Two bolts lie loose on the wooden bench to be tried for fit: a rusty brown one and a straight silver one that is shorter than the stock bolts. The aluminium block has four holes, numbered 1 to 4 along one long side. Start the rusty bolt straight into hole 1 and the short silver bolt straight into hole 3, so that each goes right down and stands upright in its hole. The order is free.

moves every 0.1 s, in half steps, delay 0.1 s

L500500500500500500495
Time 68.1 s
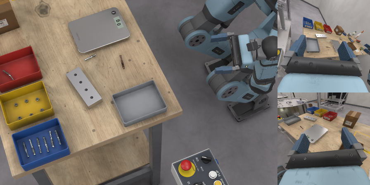C560 R467827603451507413414480547094e543894690 L555803456401507492491473596094e615895486

L491504502
L480510505500500500489
L457520511501500498500
L434530519503498497495
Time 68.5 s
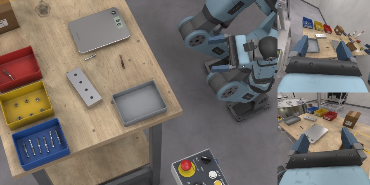C560 R467827603451507413414480547094e543894690 L551805456401507492491473596083e615896487

L418540526507496491500
L407548534508494486495e465506548
L407552542511492482500e456504552
L410552547517488478495e451500548
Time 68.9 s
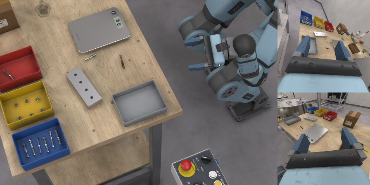C560 R467826603451507413414480547094e543893690 L532814463402516489485469594073e610898496

L427544544517486476500e453494539
L450532536512488479500
L465526529511488484500e480494513
L467522528511488484500e505492462
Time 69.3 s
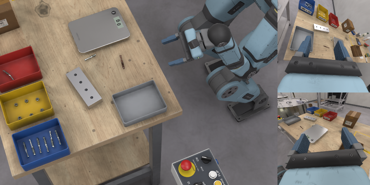C560 R467827603451507413414481547094e543894690 L518823472407533483471462588068e600897505

L469522529511490484494e543478379
L478524527511488484500e563454325
L484528527511486484500e551432329
L485528529511486484500e524426365
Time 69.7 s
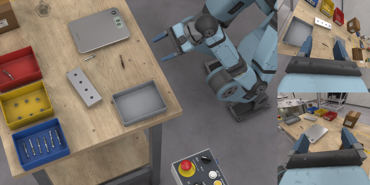C560 R467827603451507413414480547094e543894690 L512828478414545477457460581062e607892483

L483526530509486484495e497430403
L467534534512478479500e462420422
L445548538517468471495e424414445
L436554540516460467500e402424478
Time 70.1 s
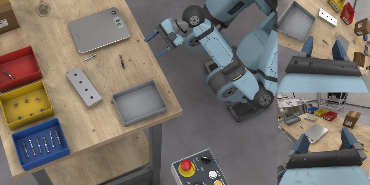C560 R467826603451507413414480547094e543894690 L506836485426559468439461569052e606875459

L436556540514454467495e393438509
L441552537509450469500e395442524
L446550536504448470494e398430521
L455544533501454475500e408386494
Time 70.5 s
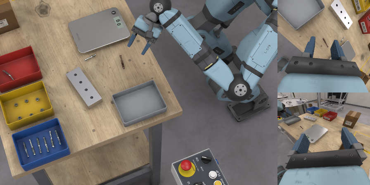C560 R467827603451507413414480547094e543894690 L492848494457577452411474538041e584860459

L468534524495460480500e424356476
L477528514494462484500e432364491
L477532516492458483495e430376519
L474538519489452480500e419378551
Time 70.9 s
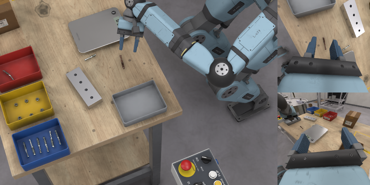C560 R467827603451507413414480547094e543894690 L485857499487579440401490507036e565833458

L474538518484454483500e427406566
L479540515484466489500e446458566
L486538513491482493500e468488547
L492532506499494498500e482494526
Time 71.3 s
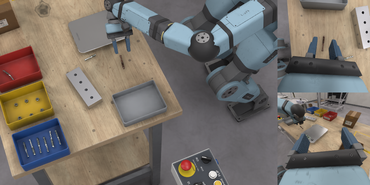C560 R467827603451507413414481547094e543894690 L479865502515571431403500478036e550814471

L497520503e496494507
hold
hold
hold
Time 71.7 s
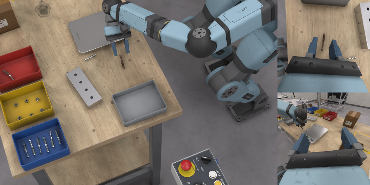C560 R467827603451507413414481547094e543894690 L479869503517571431403500477036e548813474

L498510499500500500485
L496522501e493498510
L495530503e489490516
L495530503e489488516
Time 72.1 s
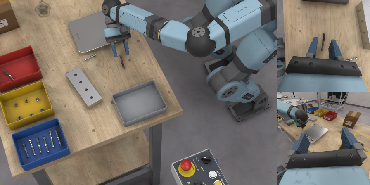C560 R467827603451507413414481547094e543894690 L478872503517571431403500476024e547813475

L499526504e492492512
L499518502e496496507
L500510500e496488505
L500506500e496486505
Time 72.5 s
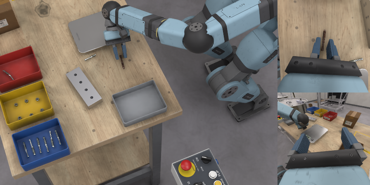C560 R467827603451507413414481547094e543894690 L478877503517571431403500477021e545811478

hold
L500502500
L500502500500500500479
hold
hold
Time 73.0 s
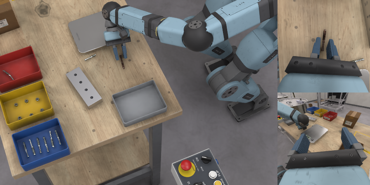C560 R467827603451507413414481547094e543893690 L478878503516571431403500477021e545810479

hold
hold
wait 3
L499486498e498476501
L498468493e498454499
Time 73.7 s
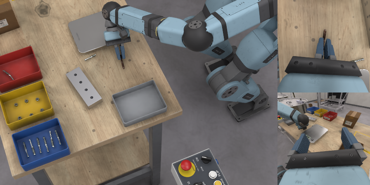C560 R467827603451507413414481547094e543893690 L478878503516571431403500477007e545810479

L492442483506496508500e509450477
L486428469515494519500e526456453
L480436455526488532500e540466434
L473452449535484543500e554478422
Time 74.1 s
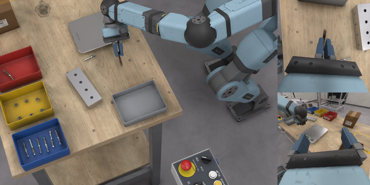C560 R467827603451507413414481547094e543894690 L476866499513575436404494474007e547800474

L470464446542482550500e559506417
L469470443544480548500e565524419
L468478437546478544500
L467484434548478543500
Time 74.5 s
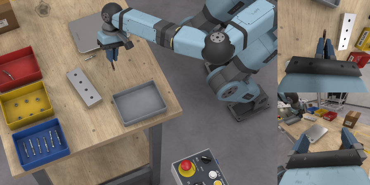C560 R467826603451507413414481547094e543893690 L469857488490592462414473456007e560800457

L466490436550478542500
L466494436551478540500
L468498439554478536500
L469502443557478533500
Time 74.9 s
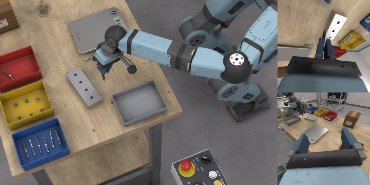C560 R467827603451507413414481547094e544893690 L462854474465593494434470431007e573808445

L472508446558480531500
L474514453554484528500
L479524458544486521500
L483532466532490513500
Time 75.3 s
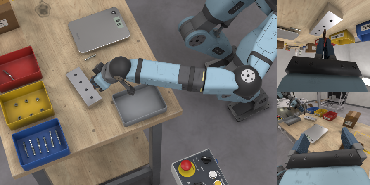C560 R467827603451507413414481547094e544893690 L456855462443578524450491414007e582820440

L491532481515496506500
L497526495503500503500
L500514500
hold
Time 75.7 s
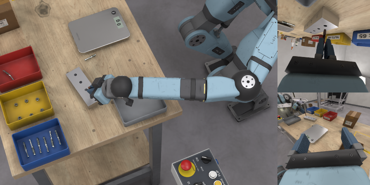C560 R467827603451507413414481547094e544893690 L453861457437571533454500411007e583827442

hold
hold
L499502502
L500504500
L500508500
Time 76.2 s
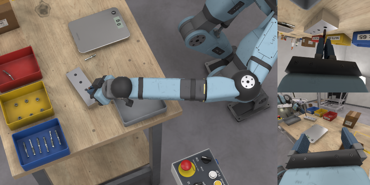C560 R467827603451507413414481547094e544893690 L453862457437570533454500411007e583827442

L500510500
L500510500
L500510500
L502510501
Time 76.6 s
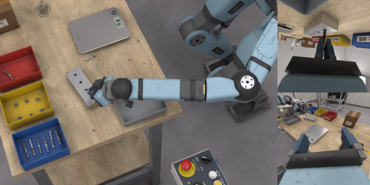C560 R467827603451507413414481547094e544893690 L453864457437570532454500411007e583828442

L502510501
L501510498
L500510500
L500510500
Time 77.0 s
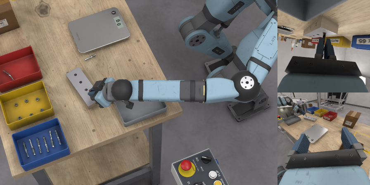C560 R467827603451507413414481547094e544893690 L454866457437570533454500411007e583829442

L500510500
L500508500
L500508500
hold
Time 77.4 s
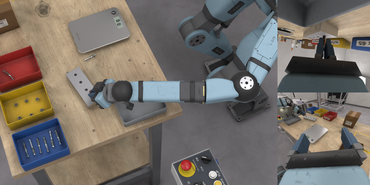C560 R467827603451507413414481547094e544893690 L454868457437571533454500411007e583830443

hold
hold
L500500500500500500515
L500500500500500500514
hold
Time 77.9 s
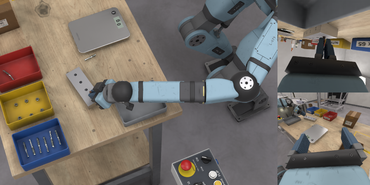C560 R467827603451507413414481547094e544893690 L454869457437571532454500411009e583830443

hold
L502492499
L509480496
L518460501495502503500
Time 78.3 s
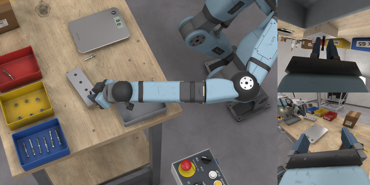C560 R467827603451507413414481547094e544893690 L454868457437571533454500411021e583830443

L525436515486508506500
L521434529472518511515
L510454538456530516500e509462484
L501474540445536517500
